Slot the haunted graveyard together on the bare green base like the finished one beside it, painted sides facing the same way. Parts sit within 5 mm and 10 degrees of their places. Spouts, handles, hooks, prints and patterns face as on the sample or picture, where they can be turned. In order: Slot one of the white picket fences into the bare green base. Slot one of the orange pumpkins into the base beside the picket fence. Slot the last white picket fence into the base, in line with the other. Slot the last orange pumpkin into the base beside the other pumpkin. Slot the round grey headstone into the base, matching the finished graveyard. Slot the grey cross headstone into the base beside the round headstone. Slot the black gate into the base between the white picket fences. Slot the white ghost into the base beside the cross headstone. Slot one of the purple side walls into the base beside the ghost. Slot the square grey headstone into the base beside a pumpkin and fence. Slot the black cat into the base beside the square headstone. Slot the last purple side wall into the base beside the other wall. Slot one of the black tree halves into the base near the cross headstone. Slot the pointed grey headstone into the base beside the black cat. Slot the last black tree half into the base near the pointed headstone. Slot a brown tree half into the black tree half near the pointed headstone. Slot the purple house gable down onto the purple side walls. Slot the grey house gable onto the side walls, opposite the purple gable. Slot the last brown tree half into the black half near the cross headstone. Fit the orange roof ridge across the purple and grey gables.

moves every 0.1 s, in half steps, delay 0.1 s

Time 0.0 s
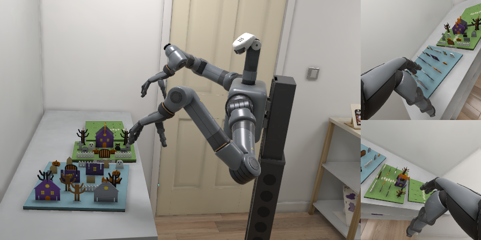C518 R482618698500600501402500520096t517487622i529606624m506607625r482607621e541589773 L488628568501600501598499480096t517513622i529394623m506393625r482393621e577639549

hold
R500496500 L500496500
R500486500e500486500 L500486500e500486500
R500474500e500472500 L500472500e501472501
R500462500e500460500 L500460500e501460501
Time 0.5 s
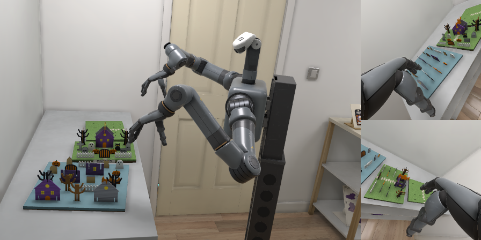C518 R482616698500600501402500520096t517487622i529606624m506607625r482607621e541588772 L488626568501600501598499480096t517513622i529394623m506393625r482393621e577637549

R503452500e500454500 L501452501e499454499
R501446501e500452500 L501446501e494452497
R500448500e500454500 L500450500e496454499
R500454500e500456500 L500456500e500456500
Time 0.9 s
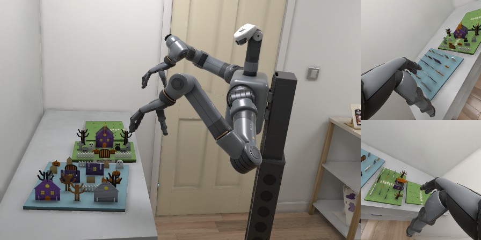C518 R482605698500600501402500520096t517487622i529606624m506607625r482607621e541578772 L488615568501600500598500480096t517513622i529394623m506393625r482393621e577628549

R500456500e500456500 L500456500e500456500
R500458500e500458500 L500456500e500456500
R500456500e500456500 L500456500e500456500
R500458500e500458500 L500460500e503458500
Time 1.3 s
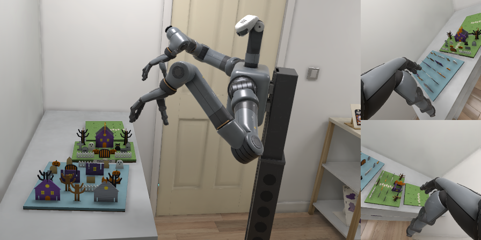C518 R482596698500600501402500520096t517487622i529606624m506607625r482607621e541569772 L488605568501600501598499480096t517513622i529394623m506393625r482393621e576618549

R500458500e500458500 L500460500e503458500
R500460500e500458500 L501458501e500458500
R500458500e500458500 L501458501e500460500
R501462501e500460500 L500460500e501462501
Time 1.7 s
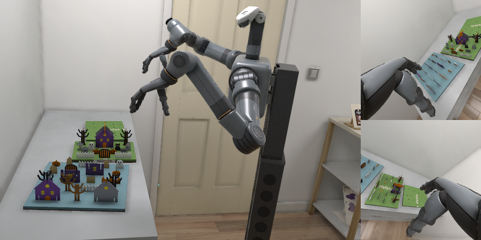C518 R482588698500600501402500520096t517487622i529606624m506607625r482607621e541559772 L488598568501600501598499480096t517513622i529394623m506393625r482393621e577609549

R501470501e501462501 L500470500e506464503
R500482500e501476501 L500482500e507476501
R500494500
hold
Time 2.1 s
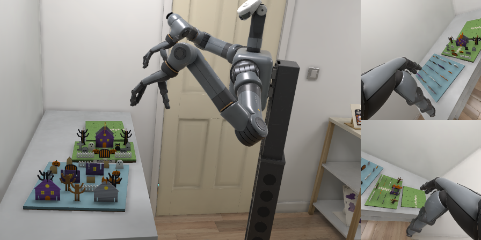C518 R482581698500600501402500520096t517487622i529606624m506607625r482607621e541552773 L488591568501600500598499480096t517513622i529394623m506393625r482393621e578601549

hold
hold
hold
B500500497
B500500489
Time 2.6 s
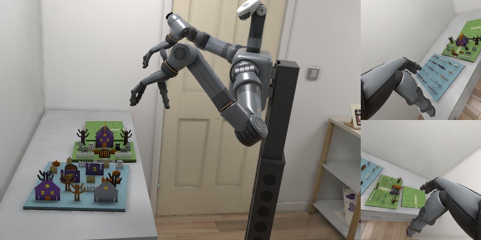C518 R482581698500600501402500520096t517487622i529606624m506607625r482607621e541552773 L488591568501600501598499480096t517513622i529394623m506393625r482393621e577601549

B500500474
R500500503 L500500503 B500500459
B500500447
R501500507 L499498507 B500500438
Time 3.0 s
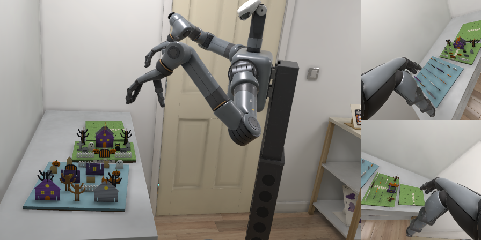C518 R484581705500600501404500527096t517487622i529606623m506607625r482607621e549552777 L482591575501600501596500474096t517513622i529394623m506393625r482393621e570601551

B500500431
B500500427
B500500425
B500500426
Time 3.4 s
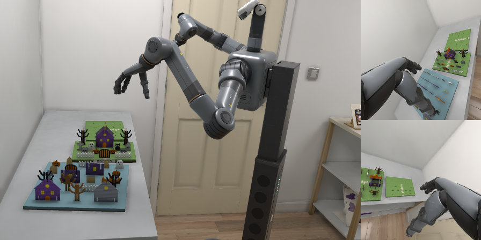C518 R495581729500600501411500545096t517487622i529606623m506607625r482607621e572552786 L467591603501600500589499455096t517513622i529394623m506393625r482393621e548601560

R501500501 L501500501 B500500430
R501500501 B500500437
B500500446
L500498497 B500500458
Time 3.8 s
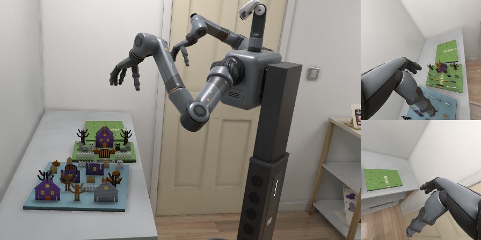C518 R511581751500600501422500563096t517487622i529606624m506607625r482607621e599552790 L457591633501600500578499437096t517513622i529394623m506393625r482393621e527601575

R499498496 L500500494 B500500471
B500500485
R497500494 L500500494 B503500497
B511500506
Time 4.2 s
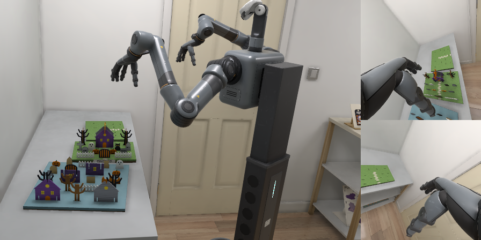C518 R520581760500600501429500570096t517487622i529606624m506607625r482607621e611552790 L455591647501600500571499430096t517513622i529394623m506393625r482393621e519601583

R497500500 B522500512
B534501517
B544501521
L490504507 B552501523
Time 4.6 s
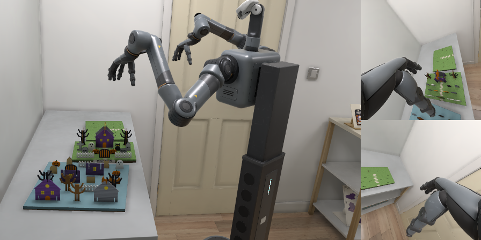C518 R512580762500600501427499568096t517487622i529606624m506607625r482607621e600552796 L450590648500600500573500432096t517513622i529394623m506393625r482393621e515601586

B558501525
R497500500 B562502529
B564502530
B563502528
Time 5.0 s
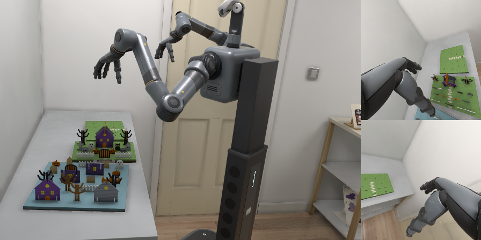C518 R485581772500600501422500562096t517487622i529606624m506607625r482607621e572552811 L432591653501600500578499438096t517513622i529394623m506393625r482393621e503601596

B560501526
B555501525
B548501522
B539501518
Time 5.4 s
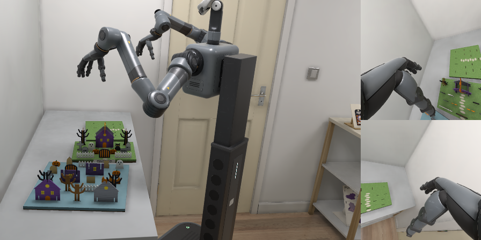C518 R456581779500600501417500556096t517487622i529606623m506607625r482607621e540552826 L413591657501600500583499445096t517513622i529394623m506393625r482393621e489601605

B528501513
L507498496 B517500507
hold
hold
